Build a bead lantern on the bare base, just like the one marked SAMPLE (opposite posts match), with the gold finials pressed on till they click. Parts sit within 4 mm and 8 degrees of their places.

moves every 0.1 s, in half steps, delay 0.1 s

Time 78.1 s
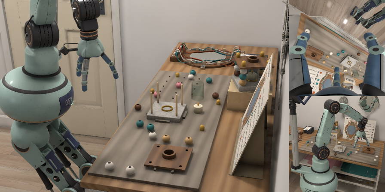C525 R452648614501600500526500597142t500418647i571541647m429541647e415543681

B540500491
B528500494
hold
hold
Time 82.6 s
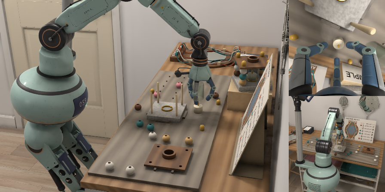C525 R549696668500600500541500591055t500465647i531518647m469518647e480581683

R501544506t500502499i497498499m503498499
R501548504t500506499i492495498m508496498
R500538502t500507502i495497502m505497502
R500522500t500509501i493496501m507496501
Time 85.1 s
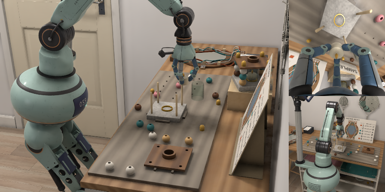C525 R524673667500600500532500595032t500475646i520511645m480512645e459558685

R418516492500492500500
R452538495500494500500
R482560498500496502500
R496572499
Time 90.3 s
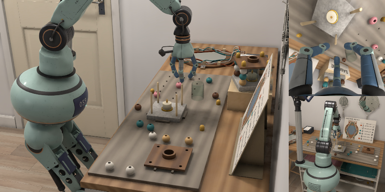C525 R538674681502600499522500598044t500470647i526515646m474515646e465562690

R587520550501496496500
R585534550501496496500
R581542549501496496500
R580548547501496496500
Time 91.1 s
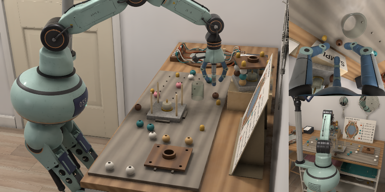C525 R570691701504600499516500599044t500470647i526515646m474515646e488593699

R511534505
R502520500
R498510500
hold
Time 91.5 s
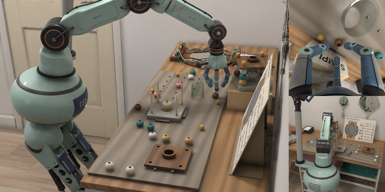C525 R571696701505600500516499599044t500470647i526515646m474515646e489597699

hold
hold
hold
R499512504t500502500i499499500m501499500
R498528508t500506498i493496498m507496498
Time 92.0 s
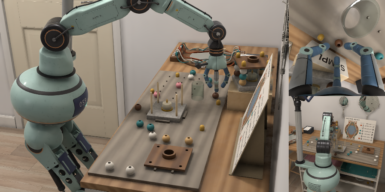C525 R571697702505600500516499599044t500470647i526515646m474515646e490597699

R499542506t500502500i498499500m502499500
R499546504t500506498i493496498m507496498
R502534502t500503501i498499501m502499501
R500520500t500511501i491495501m508495501
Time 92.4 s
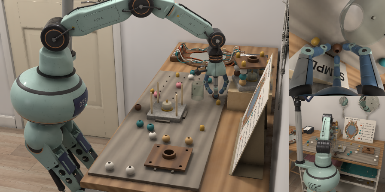C525 R571706703505600500516499599031t500476646i520512645m480512645e491602700

Rt500501500i498499500m502499500
Rt500508497i489494496m511494496
Rt500512494i484490491m516491491
hold
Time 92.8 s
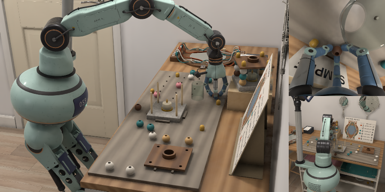C525 R571707703505600500516499599023t500480646i517510646m483509646e491602700

hold
hold
hold
R500484500
R498464498
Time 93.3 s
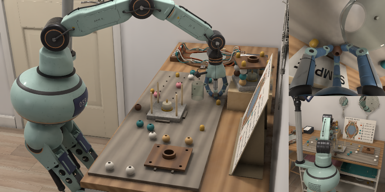C525 R571707703505600500516499599022t500481646i517510646m484509645e491602700

R488438489
R478418479
R474406471
R472402469
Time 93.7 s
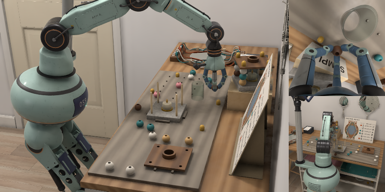C525 R568692699505600500516499599022t500481646i517510646m484509645e485588698

R471406467
R466414461
R452440450
R440468437
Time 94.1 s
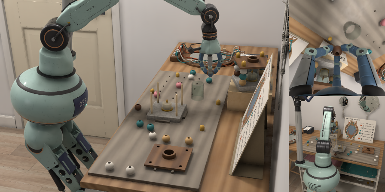C525 R559671689505600500516499599022t500481646i517510646m484509645e476574694

R434488428
R431496423
R427500422
R427500422
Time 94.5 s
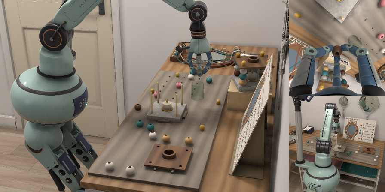C525 R546670675505600500516499599022t500481646i517510646m484509645e466564687

R427500422
R431500425
R439500433
R449500445
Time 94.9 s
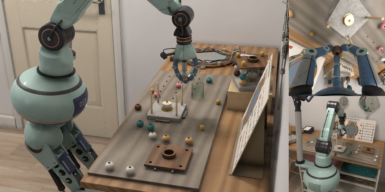C525 R531670658505600500516499599022t500481646i517510646m484509645e458558681

R467500464
R484500482
R494500492
hold
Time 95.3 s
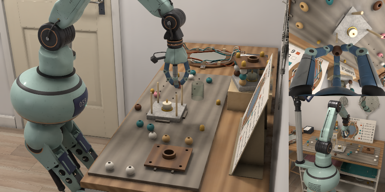C525 R525670651505600500516499599022t500481646i517510646m484509645e455557679

hold
hold
hold
R500514500
R500526500
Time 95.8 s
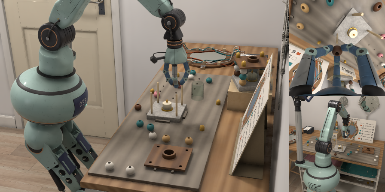C525 R524671651505600500516500599022t500481646i517510646m484509645e456557679

R502534500
R502532500
R500526500
R500524500
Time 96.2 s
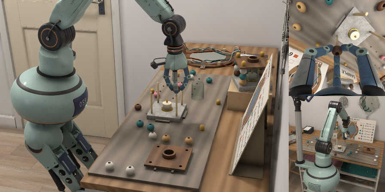C525 R525678651505600500516500599022t500481646i517510646m484509645e459560678

R500532498
R500546498
R500562500
R500570500
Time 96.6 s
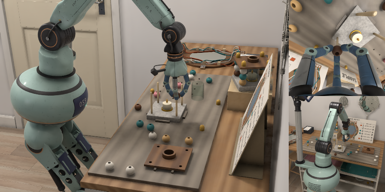C525 R525688651505600500516500599022t500481646i517510646m484509645e464565676

R500568500
R500558500500500498500i484491491m514493493
R500540500
R500522500t500508497i488493494m510495496
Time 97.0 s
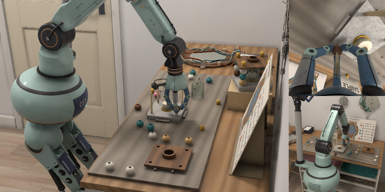C525 R525699651505600500516499599022t500481646i517510646m484509645e469571674

R500510500t500503499i496497499m504498499
Rt500499500i501501500m499500500
Rt500497500i503502500m498501500
Rt500495500i504502500m496502500
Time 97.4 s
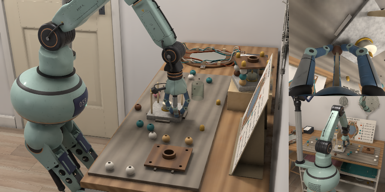C525 R525701651505600500516499599025t500480646i519511647m483510646e470572673

Rt500491500i508505500m492505500
Ri506504500
hold
R500498500i501501500
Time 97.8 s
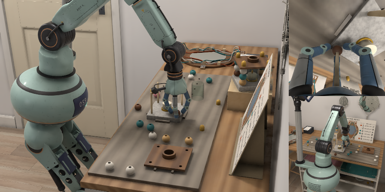C525 R525701651505600500516499599041t500471646i525515646m476514646e470572673

R500486500
R498474498
R491472484500506500500
R483476465500516502500
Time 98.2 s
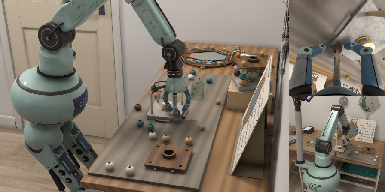C525 R524698650505600500516499599044t500470646i526515646m474515646e467569673

R472484440502524502500
R463492420502530500500
R457496410500534500500
R453496407500534502500
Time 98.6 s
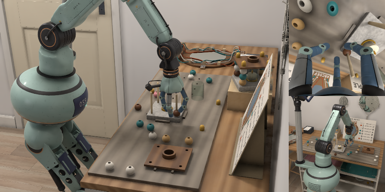C525 R518695636505600500535498593044t500470646i526515646m474515646e463568666

R455496410500534502500
R455496408500534502500
R455496408502534502500
R455496408502534502500
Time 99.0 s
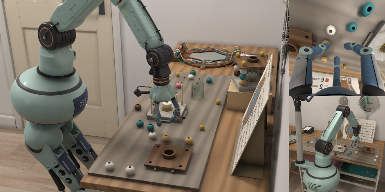C525 R508694615503600499558498581044t500470646i526515646m474515646e459570657

R456496406500534502500
R455498408500534502500
R455498408500534502500
R456498406500534502500
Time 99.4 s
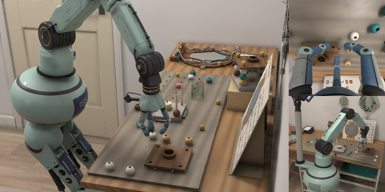C525 R498693595502600500578498563044t500470646i526515646m474515646e454575646

R457498408500534502500
R455498408500534502500
R456500406500534502500
R457502408500534502500
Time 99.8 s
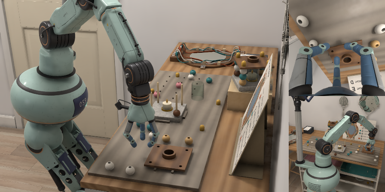C525 R488692574501600500591499541044t500470646i526515646m474515646e450583636

R464508424500528502500
R474514445498520502500
R486518470498510500500
R496516491
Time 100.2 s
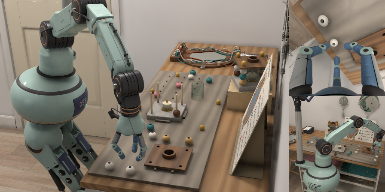C525 R481695560500600500597500524044t500470646i526515646m474515646e447591628

R500510500
hold
hold
hold
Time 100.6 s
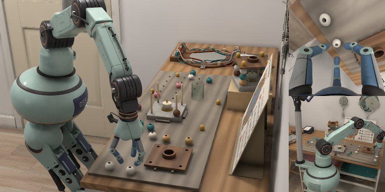C525 R480697559500600500597500523044t500470646i526515646m474515646e447592628

hold
R498512500t500504500i496498500m503498500
R498528502
R498540502t500500501i500499500m500500501
R500542500t500503499i495497499m505497499
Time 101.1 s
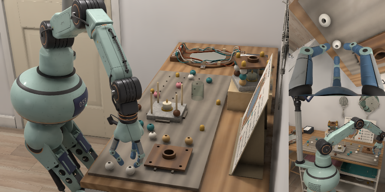C525 R480701559500600500597500523038t500473646i523514646m477514646e447594627

R500534500t500504500i496498500m503498500
R500520500t500512500i490495500m510494500
Rt500504499i496498499m504498499
R500502500t500503500i498498500m503499500
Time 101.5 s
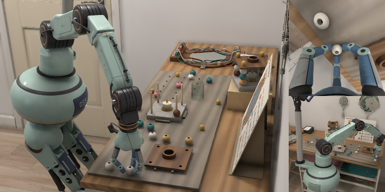C525 R480707559500600500597500523026t500480647i518511647m481511647e448597626

Rt500503498i496497498m504498498
Rt500509497i490494496m510494496
Rt500513495i484491492m515491492
Rt500513494i483491491m516491491
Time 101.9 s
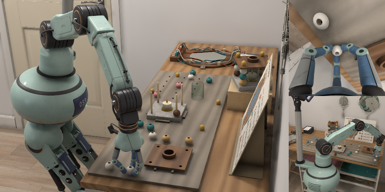C525 R480707559500600500597500523023t500481646i517510646m483510646e448597626

Rm515491492
hold
Rt500512495i484490491
hold
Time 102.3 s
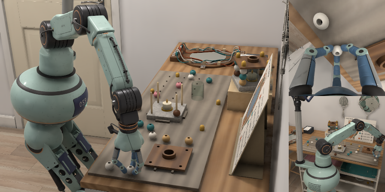C525 R480707559500600500597500523022t500482646i517510646m483509646e448597626

hold
R500488500
R501476504
R511466523
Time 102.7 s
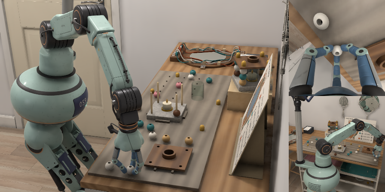C525 R480705559500600500597500523022t500481646i517510646m483509646e448595627

R522460546
R532456567
R538456578
R540456585m515493493
